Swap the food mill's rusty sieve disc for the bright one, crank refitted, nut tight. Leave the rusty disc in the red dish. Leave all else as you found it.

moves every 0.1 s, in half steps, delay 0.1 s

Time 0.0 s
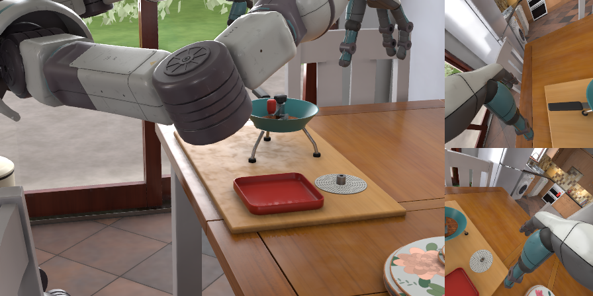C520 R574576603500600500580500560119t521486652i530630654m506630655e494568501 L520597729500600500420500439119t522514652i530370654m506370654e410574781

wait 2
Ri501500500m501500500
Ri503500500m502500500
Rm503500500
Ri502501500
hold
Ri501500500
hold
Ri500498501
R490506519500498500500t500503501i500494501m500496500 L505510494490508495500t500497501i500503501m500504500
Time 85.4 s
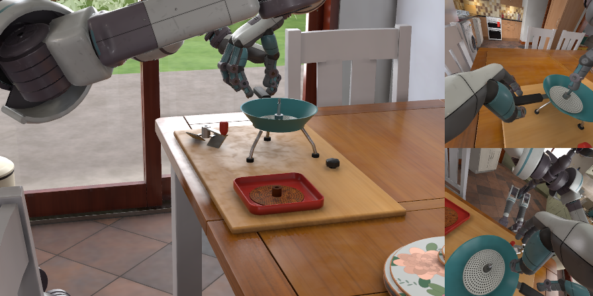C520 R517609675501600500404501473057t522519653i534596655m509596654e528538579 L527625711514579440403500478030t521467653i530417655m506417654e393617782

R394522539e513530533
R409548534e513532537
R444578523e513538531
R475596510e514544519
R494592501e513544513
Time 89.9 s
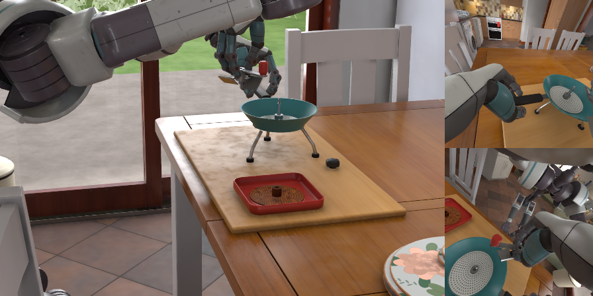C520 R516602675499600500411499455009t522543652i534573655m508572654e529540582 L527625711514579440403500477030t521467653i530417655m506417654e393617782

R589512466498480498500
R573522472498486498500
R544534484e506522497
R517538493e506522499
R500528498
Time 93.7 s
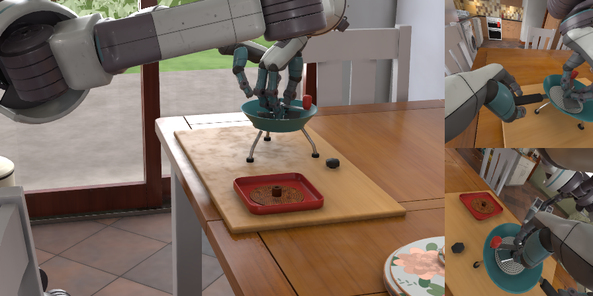C520 R536621667500600500419500442018t521539652i534579655m508577654e532550582 L527625711514579440403500477030t521467653i530417655m506417654e393617782

R502466498t501485501i500510500m500511500
R509442491t500489500i500510500m501510500
R522430480t500491500i500510500m501510500
R548440460t500491500i500510500m500510500
R572466440i500507500m500507500e491480467
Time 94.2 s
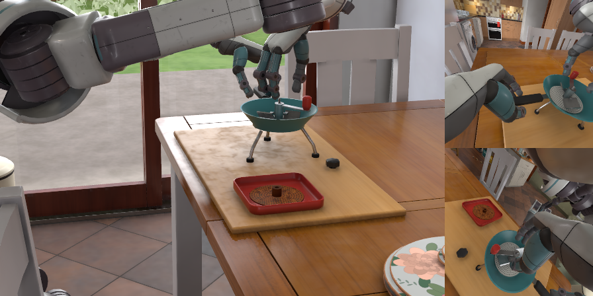C520 R539609664500600500419500442056t521520653i534596655m509596654e530546580 L527625711514579440403500477030t521467653i530417655m506417654e393617782

R587488427e491486463
R589500426t500499500e491488465
R585518429e494498471
R576538436e500510480
R550574458e505522490
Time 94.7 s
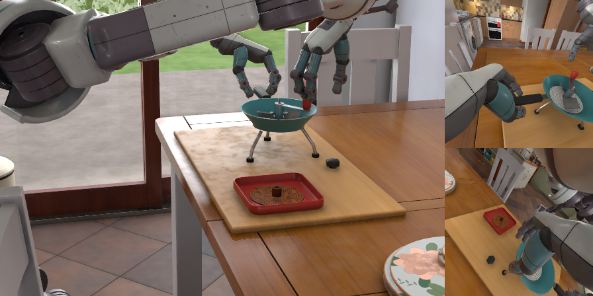C520 R560608647499600500419500442066t521515653i534601655m509601654e528543571 L527625711514579440403500477030t521467653i530417655m506417654e393617782

R526602480e508534497
R508612495e512542503
R502604498
R500584500
R498562500
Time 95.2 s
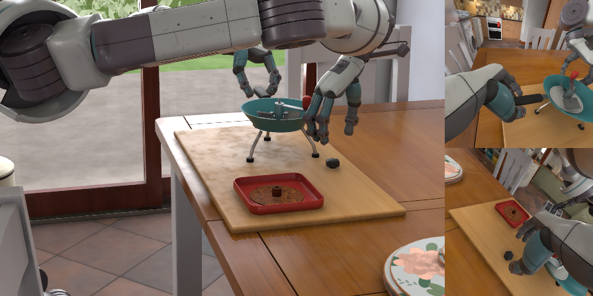C520 R565632642500600500419499442066t521515653i534601655m509601654e531551571 L527625711514579440403500477030t521467653i530417655m506417654e393617782

R498534502
hold
R500500500
hold
R500502500t500502500i500498500m500498500
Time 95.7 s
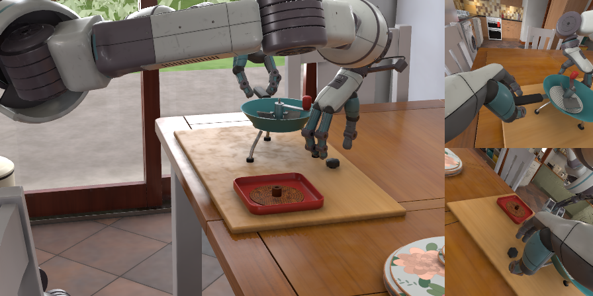C520 R565638642500600500419500442066t521515653i534601655m509601654e531554571 L527625711514579440403500477030t521467653i530417655m506417654e393617782

R502512500t500506500i500495500m500495500
R504522500t500509500i500492500m500492500
R504532500t500511500i500490500m500490500
R504534502t500511500i500489500m500489500
R502528500t500510500i500489500m500489500
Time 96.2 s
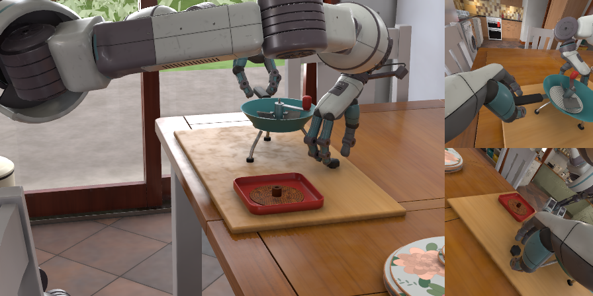C520 R566643642500600500419500442045t522525653i534591655m509591655e532556572 L527625711514579440403500477030t521467653i530417655m506417654e393617782

R500518500t500510500i500489500m500489500
R498510500t500509500i500494500m500495500
R500504500t500504500i500496500m500495500
Rt500503499i500497499m500498499
Rt501511496i499493497m500494497
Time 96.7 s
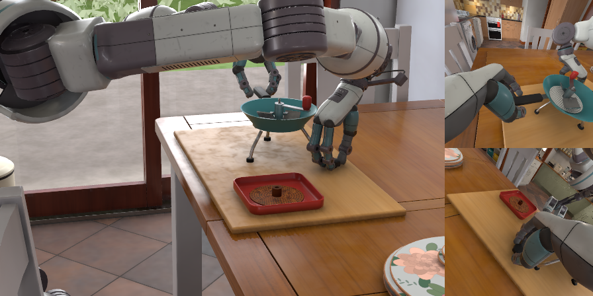C520 R566646643500600500419500442024t522535654i534580655m509580655e532558573 L527625711514579440403500477030t521467653i530417655m506417654e393617782

Rt502520494i498489497m499491496
Rt502522493i498490497m499490496
Rt502522493i498489497
R500498500i498488497m500490497
R500488500t501521494
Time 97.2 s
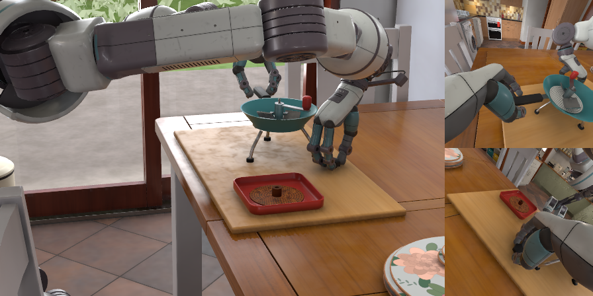C520 R566646643500600500419500442021t522537653i533578654m509578654e532558573 L527625711514579440403500477030t521467653i530417655m506417654e393617782

R500472500
R498454500
R498446500
R500460500
hold
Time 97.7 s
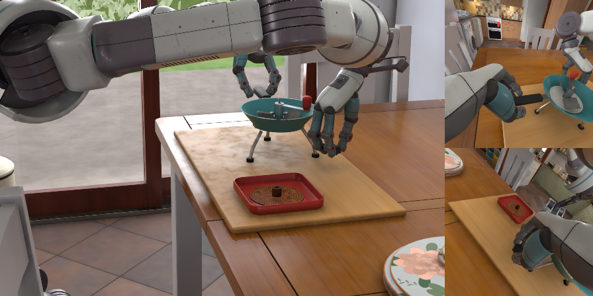C520 R566637642500600500419500442021t522536653i533578655m509578654e531554572 L527625711514579440403500478030t521467653i530417655m506417654e393617782

Rt501520494i499489496
hold
R500494500
R500470500
R500442500500498500500
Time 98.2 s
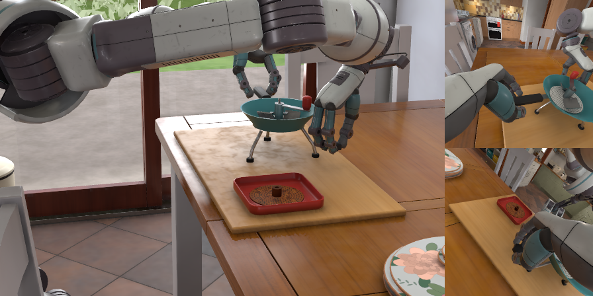C520 R566636642500600500419500442021t522536653i534577654m509578654e531553572 L527625711514579440403500477030t521467653i530417655m506417654e393617782

R500414500500490500500t501521494m499490496
R496398502500480500500
R483396515500470500500
R465408527500464500500e480428520
R442436547498460500500e481430534
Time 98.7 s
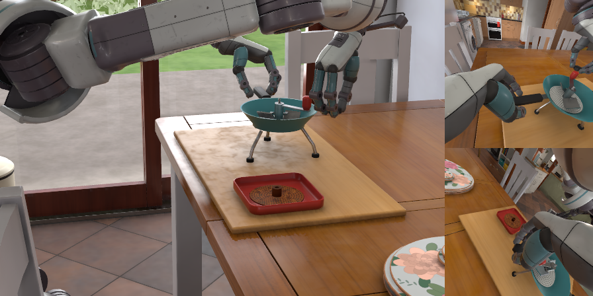C520 R564613644500600501429500430020t522537653i534577654m508578654e529544571 L527625711514579440403500478030t521467653i530417655m506417654e393617782

R424460564498458500500
R413486571498458500500
R413498571500462500500
R420506565500468502500
R429510556500476502500
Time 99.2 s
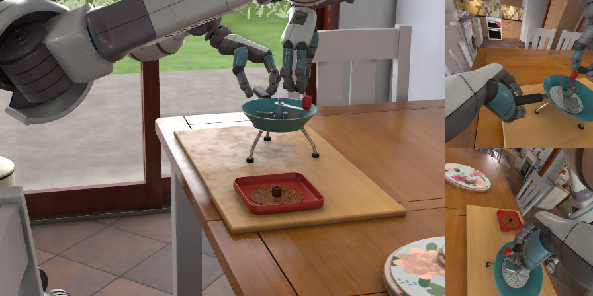C520 R544606660501600500457500410020t522537653i534577654m508578654e526532581 L527625711513579440403500478030t521467653i530417655m506417654e393617782

R452524538500486502500
R476534518
R495526506
R502510500502500500500
hold
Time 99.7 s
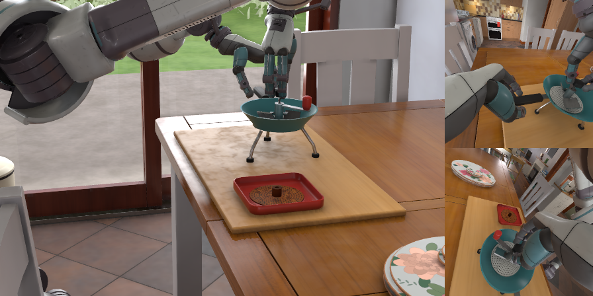C520 R536611667500600499466499406020t522537653i534577654m508578654e526532589 L527625711514579440403500477030t521467653i530417655m506417654e393617782

hold
hold
hold
R500502500
R500504500
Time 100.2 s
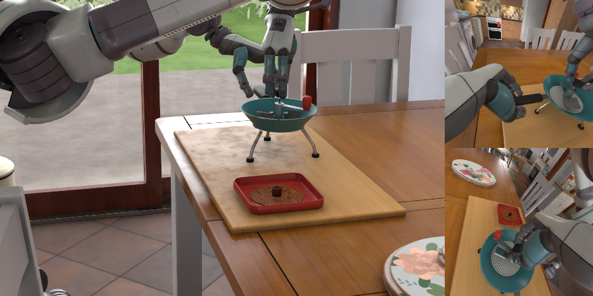C520 R536611667500600500466500406020t522537653i534577654m508578654e526532589 L527625711514579440403500477030t521467653i530417655m506417654e393617782

R500506500
R502508500
R500510500
R500508500
R500506500
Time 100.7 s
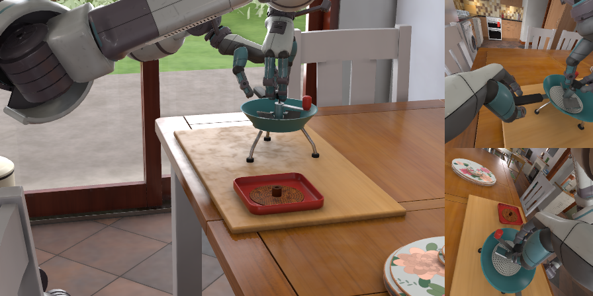C520 R536613667500600500466500406020t522537653i534577654m508578654e526532589 L527625711514579440403500477030t521467653i530417655m506417654e393617782

hold
hold
hold
R500502500
R500506500
R500506500
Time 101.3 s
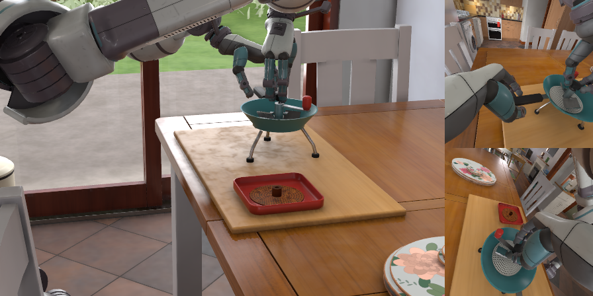C520 R536614667500600500466500406020t522537653i534577654m508578654e526533589 L527625711514579440403500477030t521467653i530417655m506417654e393617782

R500504500500502500500
R500502502500508500500
R500502500500520500500
R500502500500544500500
R500504500502568500500
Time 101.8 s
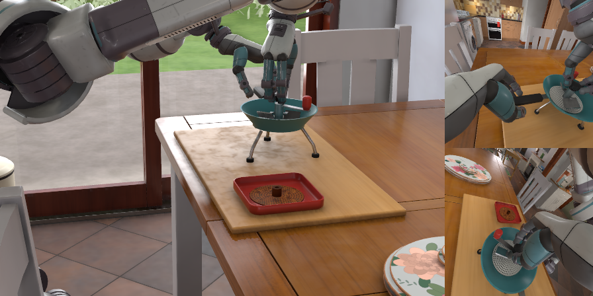C520 R536614667500600500457500410020t522536653i534577654m508578654e527533589 L527625711514579440403500477030t521467653i530417655m506417654e393617782

R502504500502594500500t500521494i497489497m500490496
R502504498502612500500
R500504498502622502500
R500504498502624502500
R500506498502624502500
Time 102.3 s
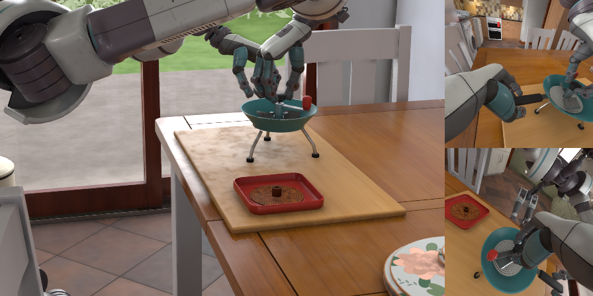C520 R536614667501600499403501477020t521536653i533577654m508577654e527535579 L527625711514579440403500477030t521467653i530417655m506417654e393617782

R500506498504624500500
R498506498504624500500t501520494m500491497
R498506498504622500500
R498506498504614500500e453486393
R498506498504606500500
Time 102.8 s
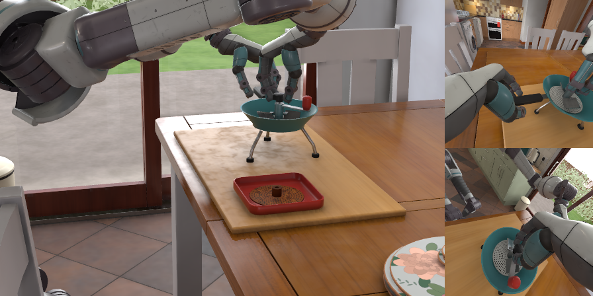C520 R535614667500600499433501574021t520536653i533576654m509578654e520536551 L527625711514579440403500477030t521467653i530417655m506417654e393617782

R498506500502596498500
R498506500502584498500
R498506500502576498500e446406499
R498506500502568500500t503520494i499491497
R498506500500554498500e446392541
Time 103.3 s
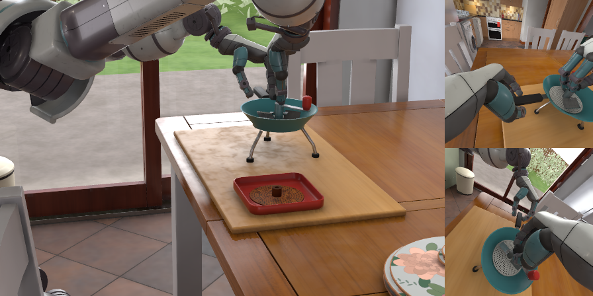C520 R535615667500600500504500600021t519536653i533576654m509578654e508522540 L527625711514579440403500478030t521467653i530417655m506417654e393617782

R498506500500538498500
R498506500500530498500e464430543
R498506500500528500500t504521494i498491497m500490496
R498506500500528500500t505522494e458426563
R498506500498528500500e451420576
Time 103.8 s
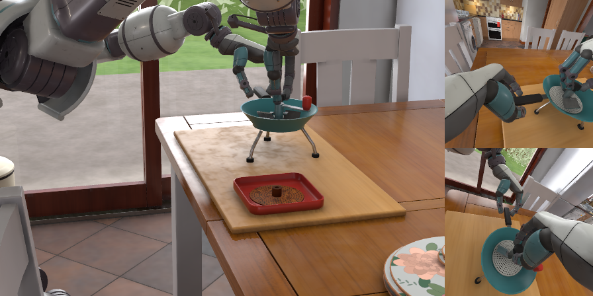C520 R535615667500600501535500594021t520536653i534576654m509578654e497501550 L527625711514579440403500478030t521467653i530417655m506417654e393617782

R498504500498528500500e449422582
R498506500498528500500e460442567
R498506500500530500500e479470538
R498506500500536500500e502498504
R498504500500538500500e520524478
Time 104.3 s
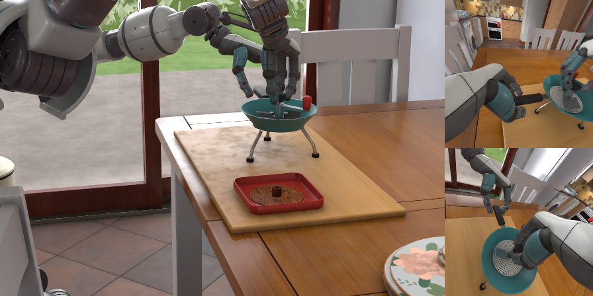C520 R535615667499600500558500581021t521536653i533576654m509578654e488487564 L527625711514579440403500478030t521467653i530417655m506417654e393617782

R498504500500540498500e536544461
R500504500500540498500e541548463
R500504502500538498500e536540481
R498504502500546500500
R498504502500570500500
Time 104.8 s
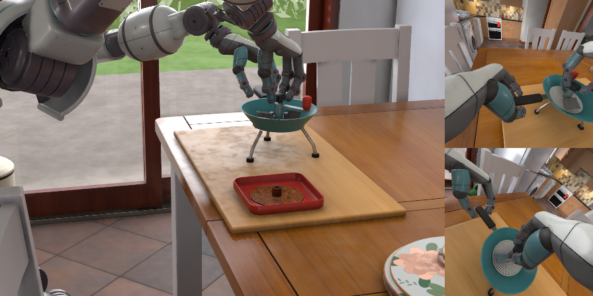C520 R535615667500600501582500557021t521536653i534577654m509578654e495495557 L527625711514579441403500477030t521467653i530417655m506417654e393617782

R500502502500594500500
R500502504498610500500e520490610
R500502504498620500500e552530597
R502504502498624500500e573560585
R502504500498624500500e575574579
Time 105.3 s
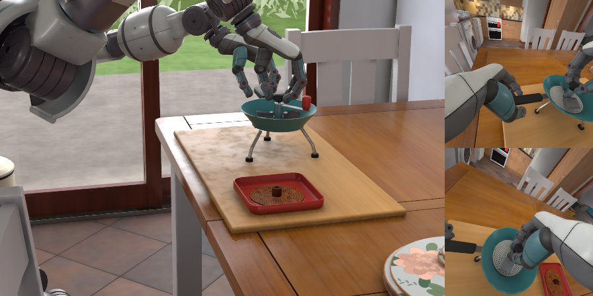C520 R535615667500600501596501472021t521536653i534577654m509578654e500494576 L527625711514579441403500477030t521467653i530417655m506417655e393617782

R500502502498622500500e570578572
R500502502498618502500e561576560
R502502502498580502500e539552540
R502502500498536502500
hold
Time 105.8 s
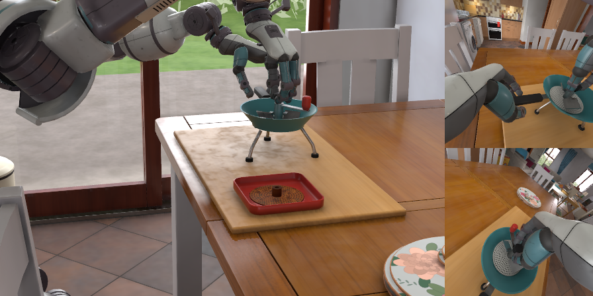C520 R536615667500600501539501408021t522536653i534577654m509578654e515511591 L527625711514579441403500477030t521467653i530417655m506417655e393617782

R500502500
hold
hold
R498502502t501512497i499494498m500495498
R498502504500498500500t500501500i500499500m500499500
R498502504t500499500i500501500m500501500e508514499
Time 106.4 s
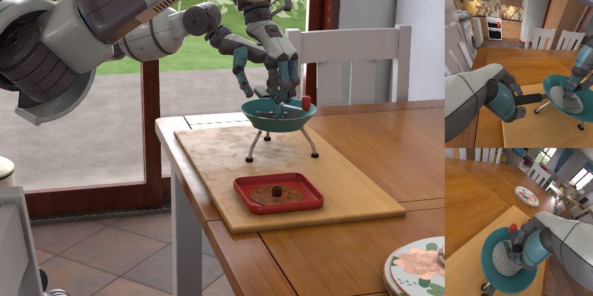C520 R535615667500600500538500408021t522536653i534578654m509578654e516512591 L527625711514579440403500477030t521467653i530417655m506417655e393617782

Re513522493
R498504502500498500500t500499500e515524491
R500502502500496500500t500498500i499500500m500500499e513520491
R498498502500492500500t500495500i499503500m500504500e509514489
R498498502500484500500i499507500m500507500
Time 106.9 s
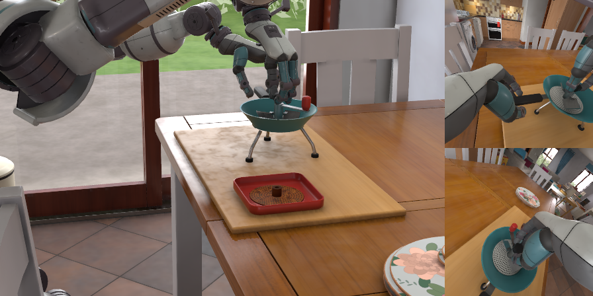C520 R535615667500600500541500409026t522534653i534581655m509581654e518516590 L527625711514579440403500477030t521467653i530417655m506417655e393617782

R498498500500462500500i500507499m500507500
R500496498500438500500m500503500
R500496496500410500500i501500500
R498498496500390500500m500499500e497516393
R498502496502380500500m500499500
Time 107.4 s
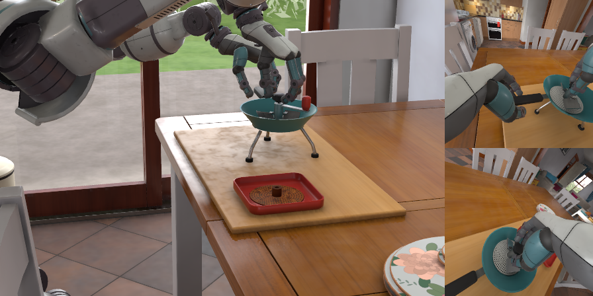C520 R535614667500600499580500440037t522530653i534587654m509587654e517516581 L527625711514579440403500477030t521467653i530417655m506417655e393617782

R498502496502378500500
R500502496502384500500
R500500496502390500500e486576358
R500500498502400500500
R500502496504410500500
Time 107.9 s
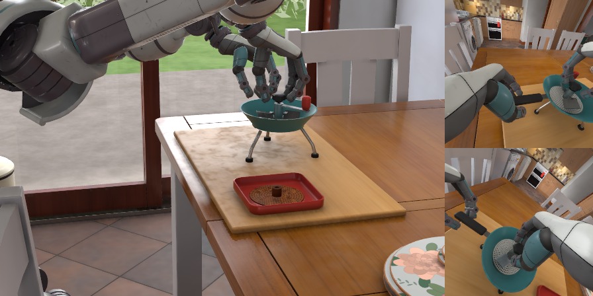C520 R535615667500600498593501536036t522530653i534586655m509587654e515528549 L527625711514579440403500477030t521467653i530417655m506417655e393617782

R500502498504416500500
R502500498502420502500e489558439
R502498498502426502500
R502500498502432502500
R502500500502434502500
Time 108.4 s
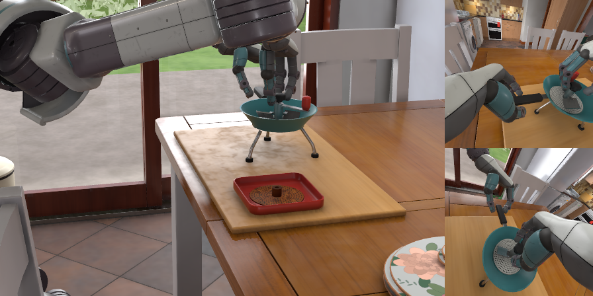C520 R534615666500600499548501588036t522530653i534586655m509586654e512542531 L527625711514579440403500477030t521467653i530417655m506417655e393617782

R504500500502434502500
R504502500502432502500
R502502500502432502500
R502500500500432502500
R502500500500426502500
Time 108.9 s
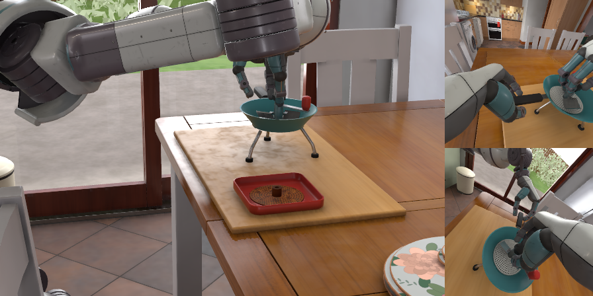C520 R535615666501600500491500600036t522530653i534586655m509586654e514547531 L527625711514579441403500477030t521467653i530417655m506417655e393617782

R502500500500420502500
R504500500500414502500e536512565
R504500502498404502500
R504500504498392502500
R501500506498384502500
